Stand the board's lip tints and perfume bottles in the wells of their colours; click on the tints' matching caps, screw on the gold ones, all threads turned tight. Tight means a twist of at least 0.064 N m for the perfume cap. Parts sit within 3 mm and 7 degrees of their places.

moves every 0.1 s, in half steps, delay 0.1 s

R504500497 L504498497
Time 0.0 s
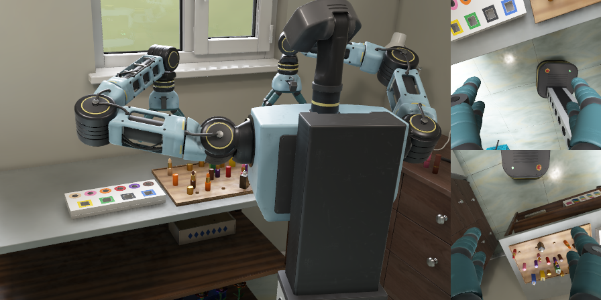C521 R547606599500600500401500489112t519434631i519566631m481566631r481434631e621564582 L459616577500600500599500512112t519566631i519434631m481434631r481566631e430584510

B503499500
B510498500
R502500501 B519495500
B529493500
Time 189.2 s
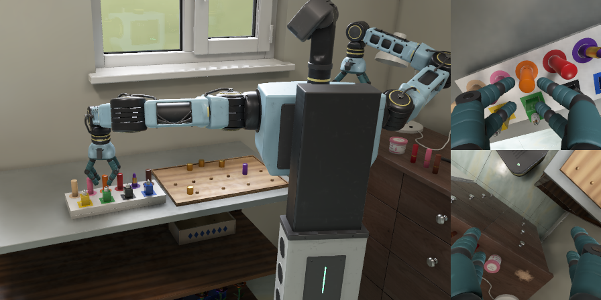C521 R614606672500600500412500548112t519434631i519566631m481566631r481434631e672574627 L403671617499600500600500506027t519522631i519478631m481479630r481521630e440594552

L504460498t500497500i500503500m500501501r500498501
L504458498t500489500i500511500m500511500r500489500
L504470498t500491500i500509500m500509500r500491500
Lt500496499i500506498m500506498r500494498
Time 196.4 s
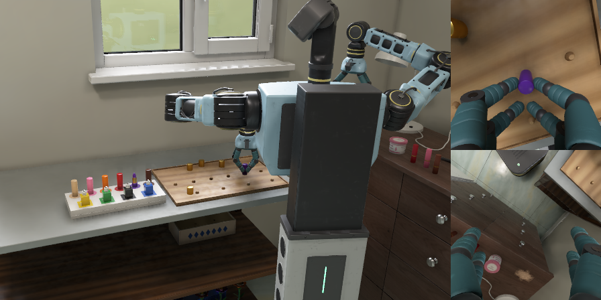C521 R614606672500600500412500548112t519434631i519566631m481566631r481434631e672574627 L524680672500600500600500498014t519515631i519485631m481493629r481506629e466610625

Lm500529479r500472479
L499492498t500477488i500534479m500525483r500475483
L497462499t500483493i500527486m500517490r500483490
L494426496t500489496i500519492m500510495r500490495
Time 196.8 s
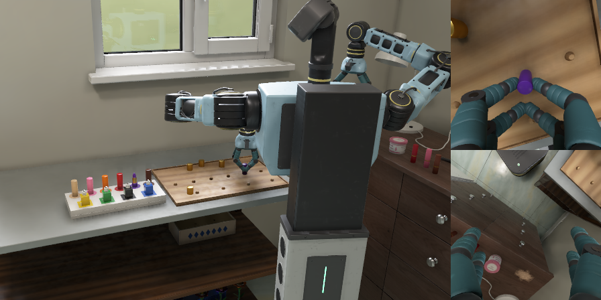C521 R614606672500600500412500548112t519434631i519566631m481566631r481434631e672574627 L524680672500600500600500498012t519513630i519485631m481495628r481504628e465610625

L480398490500498500500e473452489
L461386478500494500500t500486494i500521490m500512493r500488493
L436394466500488500500t500484493i500525488m500516491r500484491
L416412458500484500500t500481491i500529485m500520488r500480488
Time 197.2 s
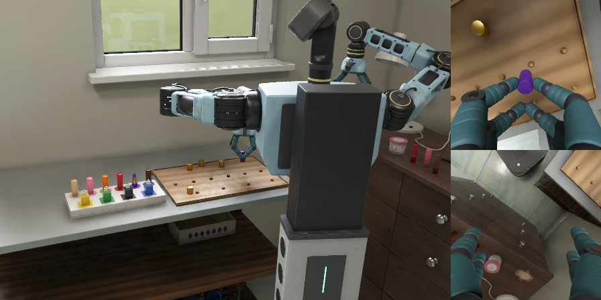C521 R614606672500600499412500548112t519434631i519566631m481566631r481434631e672574627 L520664671500600500600500500013t519514630i519485631m481494628r481505628e462604623

L399438450500478500500t500479490i500532482m500523485r500477485
L388462444498474501500t500477488i500535478m500526482r500474482
L383480442498472501500t500475486i500538475m500529479r500472479
L380490441498470501500
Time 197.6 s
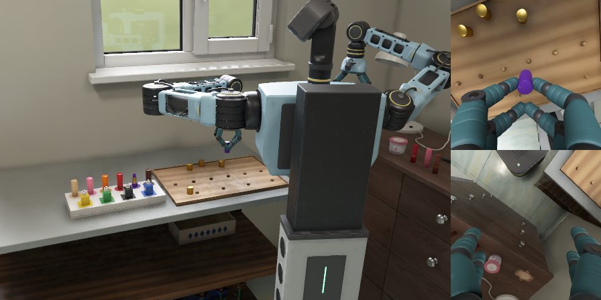C521 R614606672500600499412500548112t519434631i519566631m481566631r481434631e672574627 L504655663500600501599500512012t518513630i519485631m481494628r481504628e450599612

L382496441498468501500
L382498441498466501500
L382500441498466501500
L382500441498464501500
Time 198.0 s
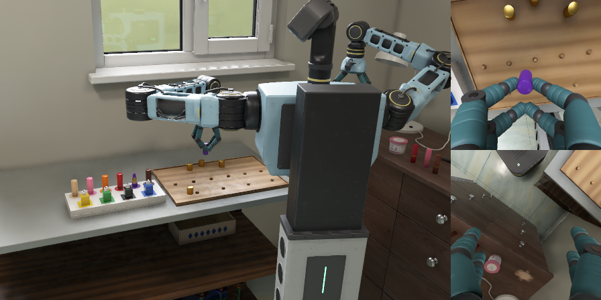C521 R614606672500600499412500548112t519434631i519566631m481566631r481434631e672574627 L485654654500600501596500529012t518513630i519485631m481495628r481504628e441598594

L383500442498464501500
L383498442498464501500
L383498444501466502500
L383498444501468502500
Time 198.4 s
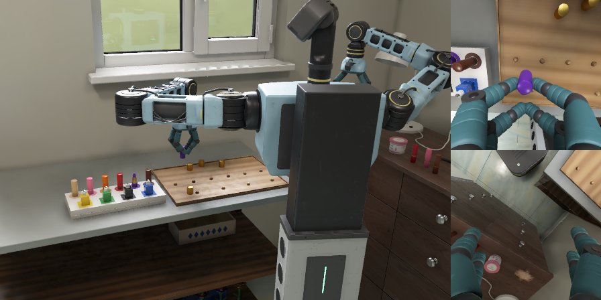C521 R614606672500600500412500548112t519434631i519566631m481566631r481434631e672574627 L466654645501600500588500547012t518513630i519485631m481495628r481504628e437596576

L381500443501468502500
L381502443498470501500
L383508444498472501500e508496437
L389514446499476503500e509500447
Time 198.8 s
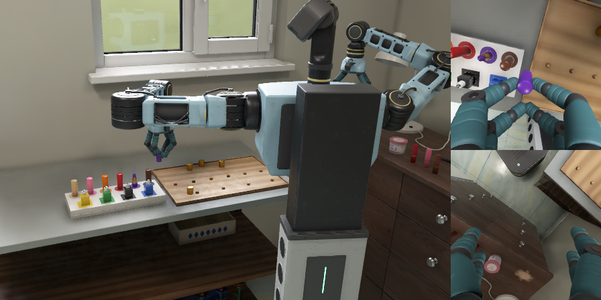C521 R614606672500600500412500548112t519434631i519566631m481566631r481434631e672574627 L444654635501600500577499563012t518513630i519485631m481495628r481504628e438594559

L404522455499480503500
L423526463501486502500
L451528475
L473524484
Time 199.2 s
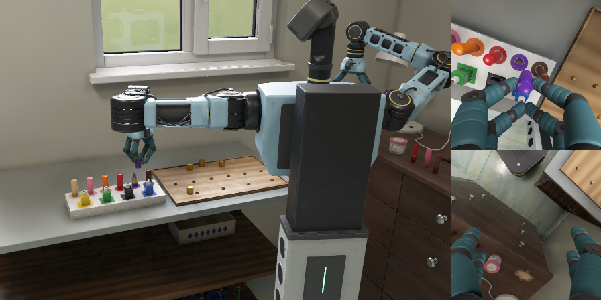C521 R614606672500600500412500548112t519434631i519566631m481566631r481434631e672574627 L430659629500600500571500570012t518513630i519485631m481495628r481504628e439594554

L490516493501498502500t500481491i500533481m500522486r500478485
Lt500487495i500525488m500514492r500486492
L501502497t500490497i500520491m500510495r500490495
hold
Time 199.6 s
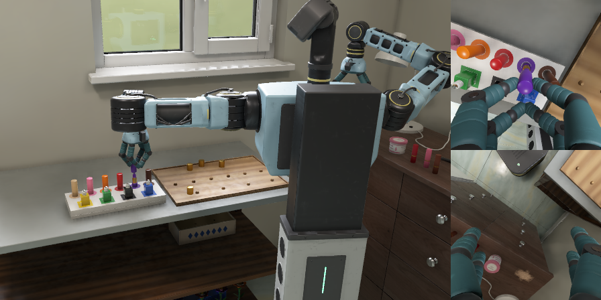C521 R614606672500600500412500548112t519434631i519566631m481566631r481434631e672574627 L429661629500600500571500571013t518514630i519485631m481494628r481505628e439594553

Lt500488496
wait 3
L504498498
hold
L504498498
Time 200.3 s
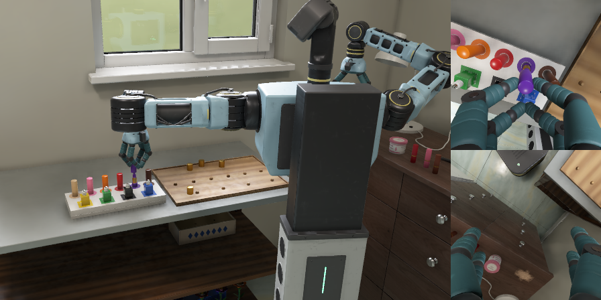C521 R614606672500600500412500548112t519434631i519566631m481566631r481434631e672574627 L429661628500600500570500571013t518514631i519485631m481494628r481505628e439593553

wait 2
L502500499
L503504501
L503508501
L502512499
